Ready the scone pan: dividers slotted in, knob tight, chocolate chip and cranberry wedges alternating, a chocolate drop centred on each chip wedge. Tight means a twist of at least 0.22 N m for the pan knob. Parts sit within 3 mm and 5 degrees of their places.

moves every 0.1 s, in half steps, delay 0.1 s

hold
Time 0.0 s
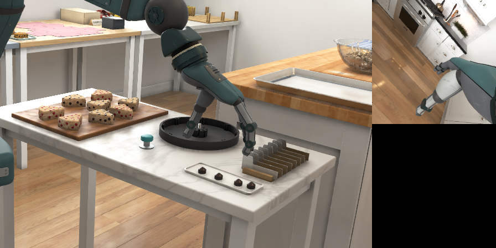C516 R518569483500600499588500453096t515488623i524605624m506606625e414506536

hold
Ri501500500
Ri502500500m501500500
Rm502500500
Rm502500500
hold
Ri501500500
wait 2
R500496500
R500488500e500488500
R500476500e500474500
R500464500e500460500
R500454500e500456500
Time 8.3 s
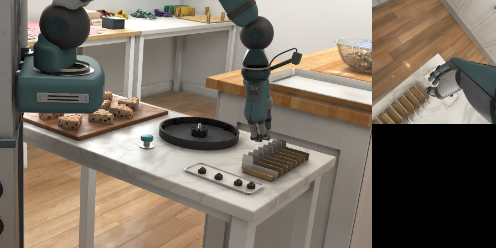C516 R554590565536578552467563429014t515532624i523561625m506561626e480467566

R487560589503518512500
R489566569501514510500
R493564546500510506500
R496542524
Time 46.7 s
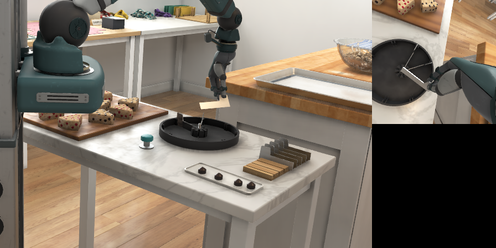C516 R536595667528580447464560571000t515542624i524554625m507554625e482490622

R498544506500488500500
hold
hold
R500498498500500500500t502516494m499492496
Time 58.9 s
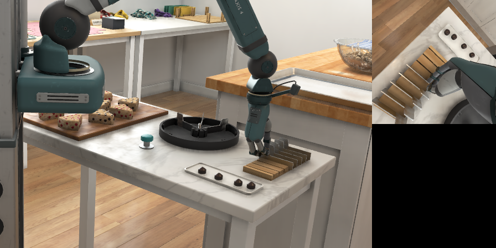C516 R562613603540578549454563437003t515538624i523556626m506557625e499486586

R498490504m500495498
R500488500500500498500t500506498
R500488498
R500492498
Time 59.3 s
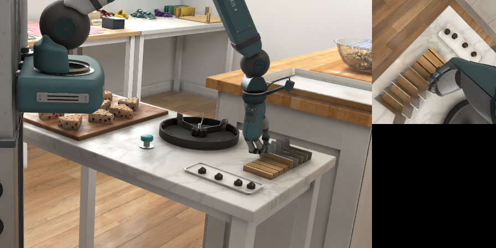C516 R562612603545575549458566438001t515540624i523556626m506556625e496483586

Ri500495498m500498499
hold
hold
R496492498t500507498m500498499
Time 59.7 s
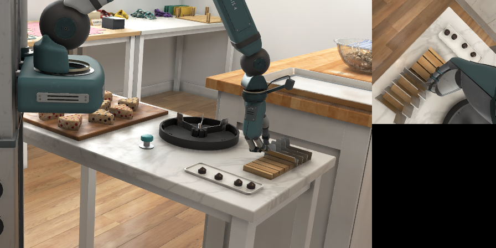C516 R562611603545574549458566438000t515540624i524554625m506554624e496482586

R496482496t501513495i498494498m499495498
R496466494497500512500t501516494i498492497m499493497
R498456496494496522500
R500450506495482518500i498491497
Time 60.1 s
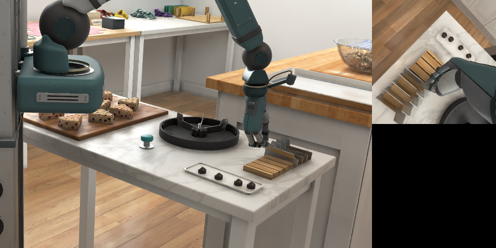C516 R561606602541577549455563437000t515542623i523555625m506554624e494480585

R497454516497462508500t501515494
R494466528500440502500
R495480536500426500500
R497488540500416500500
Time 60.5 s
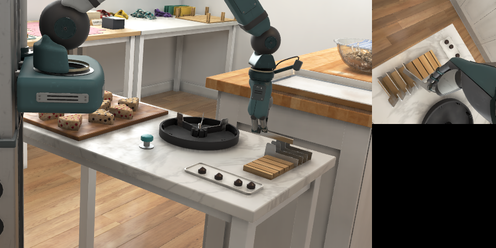C516 R559598606520580557473560425000t515542623i523554625m506554624e492477585

R495494544500412498500
R494494546500410498500
R494496546500410500500
R494496548500408500500
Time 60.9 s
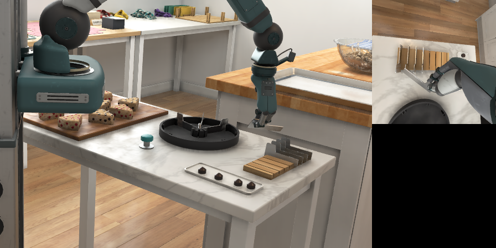C516 R557597615483580558522560423000t515542623i523554625m506554624e492478588

R492496548500408500500
R492494550500410500500
R492496550500410498500
R490496551500410498500
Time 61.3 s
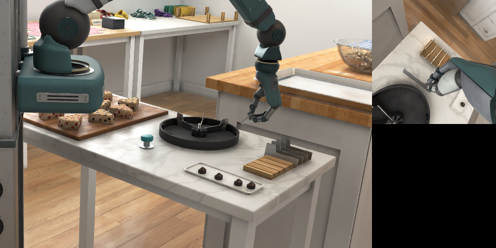C516 R554596624451580536564560452000t515542623i523554625m506554624e493481593

R488494551500410500500
R486494551500410500500
R486496551500410500500m500493496
R484496551500410500500
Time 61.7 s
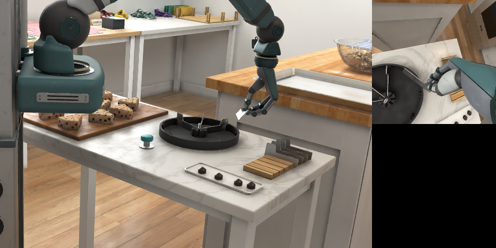C516 R552595634440580500580560501000t515542623i523554625m506554624e494485599

R482496551500410500500
R482496549500410500500
R480496549500410500500
R480496547500410500500
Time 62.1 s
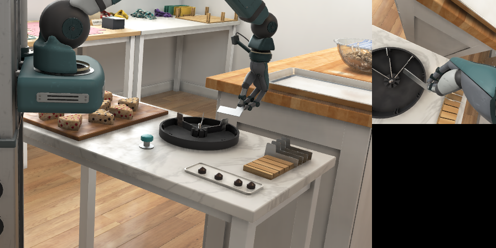C516 R548594643452580463563560549000t515542623i523554625m506554624e493488606

R479498544500412500500t500514494
R479508537500424500500
R484522529500438500500
R489542519500458500500
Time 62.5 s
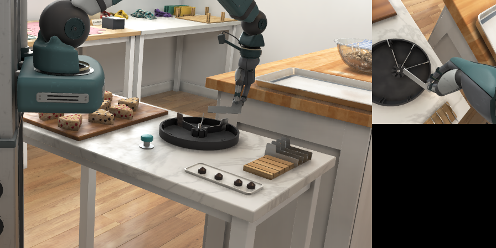C516 R545595650480580443526560575000t515541623i523554625m506554624e490489613

R493552512500476500500
R498538504
R500514500
hold
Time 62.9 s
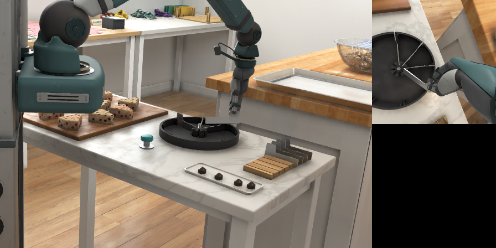C516 R545603653489580441514560579000t515541623i523554625m506554624e491494616

R500500500500500500500
hold
hold
R498504500
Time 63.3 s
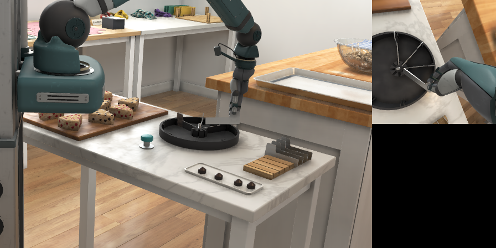C516 R545603653489580441514560579000t515541623i523554625m506554624e491494616

R498512500
R498520500
R498520500
R498516500500498500500
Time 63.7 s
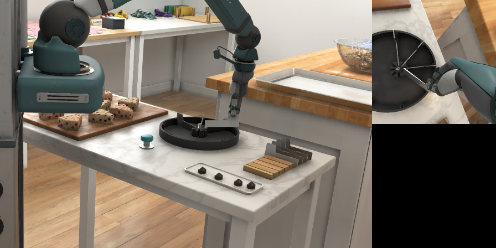C516 R544606653489580441514560579000t515541623i523554625m506554624e492495617

R500512500500496500500
R502512500
R502512500500498500500
R500508500500498500500
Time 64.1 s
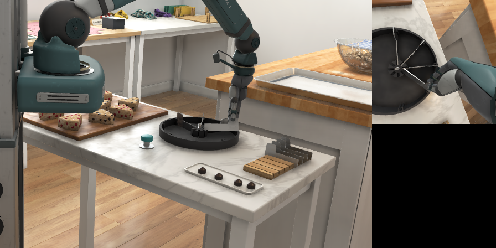C516 R544609653490580440513560579000t514541623i523554625m506554624e492497617

R496504500
R494502500
R492502499
R496504500500498500500
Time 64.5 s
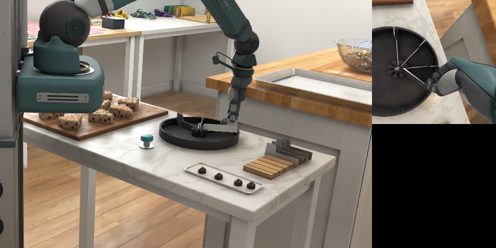C516 R544610653491580440512560579000t514541623i523553625m506554624e492498618

R498508500500496500500
R500506496500496500500
R499502490500496500500
R499500486500494500500
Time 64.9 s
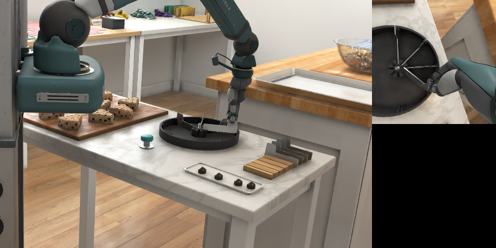C516 R544611652492580440510560579000t514541623i523553625m506554624e493498618

R499498484
R499496484500496500500
R499498484
R499504486
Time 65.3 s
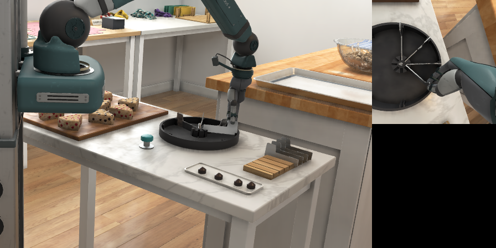C516 R544610650494580440508560580000t514540624i523553625m506554624e492496617

R499510488
R499516488
R499520488
R497516488t502517494i499494497m499492497
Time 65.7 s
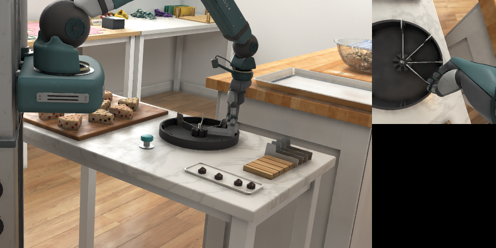C516 R544612648495580440508560580000t514539624i523553625m506554623e493496616

hold
hold
Rt502520493i500495498m500493497
Rt502518493i500496498
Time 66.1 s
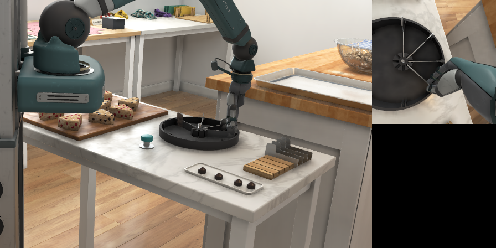C516 R544613648495580440508560580001t514537625i523553624m506554623e493497616

R500502496t501508497i500498499m500497499
R500500498t500499500i499500500m499500500
R498494498t499497500i499502500m500502500
R500484498t500495500i499504500m500505500
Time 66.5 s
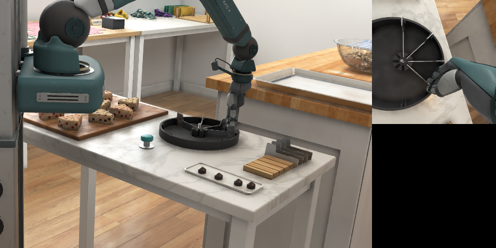C516 R544613648495580440508560580003t514536625i523554624m506554623e493497616

R502466496500508500500t500496500i500504500
R504446494500516500500t500496500m500502501
R511444489500534500500t501498500i501504501m500502502
R517456481500554500500t501500500m500502502
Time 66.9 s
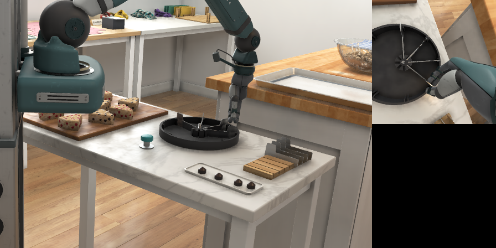C516 R544605647490580441514560579012t514531625i523558624m506559624e492493614

R524474472500572502500i500503501
R527488466500584502500
R527494462500590500500i500501500m500501500
R525496460500592500500
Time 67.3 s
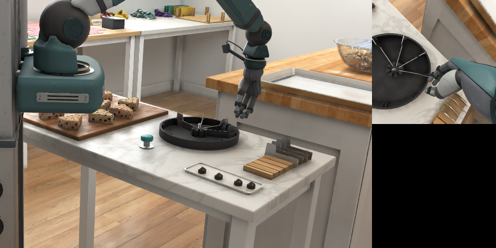C516 R548600641461580454552560561014t515532625i523561625m506560625e493490609

R525496458500594500500m500501500
R523496458500594500500
R521496458500592500500
R519496457500592500500
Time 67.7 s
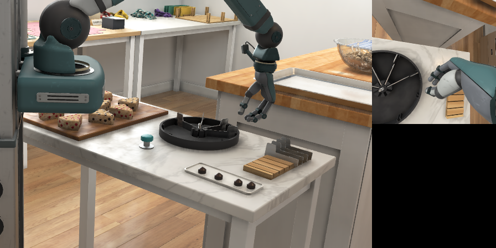C516 R552599633440580493579560509014t515532625i524561625m506561625e496488601

R519496457500592500500
R517496459500592498500
R515496459500592500500
R513494459500592500500
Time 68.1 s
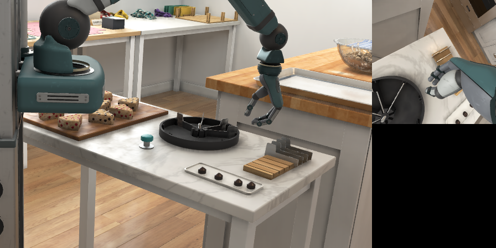C516 R556599627446580527572560465014t515532625i524561625m506561625e496486596

R513496459500592500500
R513496459500592500500
R511496461500592500500
R511496463500592500500
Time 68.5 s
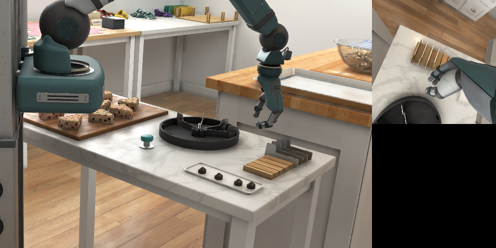C516 R560598620474580554535560428014t515532625i524561625m506561625e495482591

R511494465500594500500
R511496465500594500500
R510500469500588500500
R510506473500580502500
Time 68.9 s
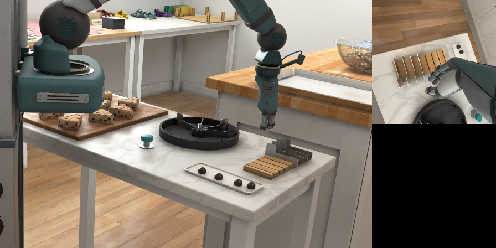C516 R563597612513580559484560422014t515532625i524561625m506561625e493480588

R510520479500566502500
R507536483500548500500
R505534490500528500500
hold
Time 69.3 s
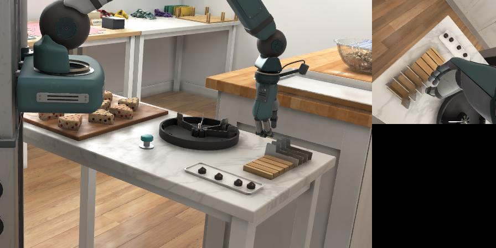C516 R566602608535580549453560435014t515532625i524561625m506561625e495481588

R500502500
hold
hold
R504512504500502500500
R507526511
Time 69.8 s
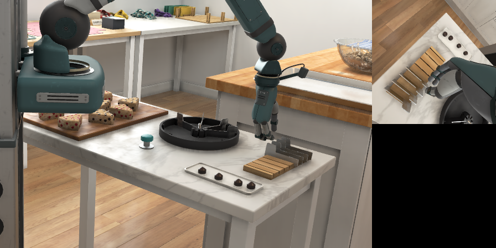C516 R566603608536580548451560437014t515532625i524561625m506562625e496483588

R507534513500502500500
R505534508500502500500
R502532504
R500530500
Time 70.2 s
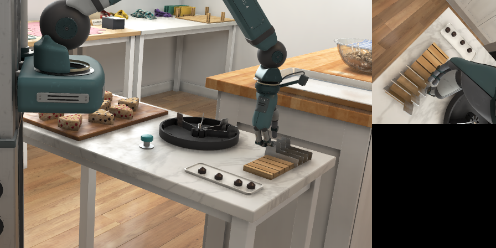C516 R567609610537580547450560437014t515532625i524561625m506562625e499487589

R500522500
hold
hold
hold
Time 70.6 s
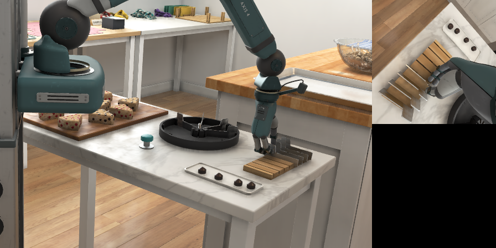C516 R567614610537580547450560438015t515532625i524561625m506562625e501490590

Rt500504500i500498500m500498500
Rt500507500i500496500m500495500
Ri500496500
Rt500506499i500496500m500495500
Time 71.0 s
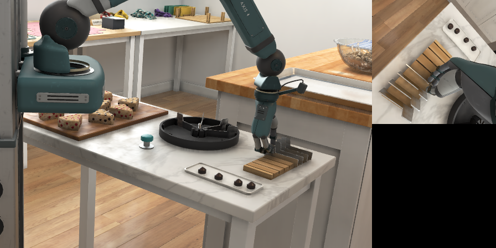C516 R567614610537580547450560438008t515536625i524559625m506559625e501490590

Ri500495500
Rt500501500i500495500m500500499
Rt500504499i500499500m500498499
Rt501509497i499498498m500496498
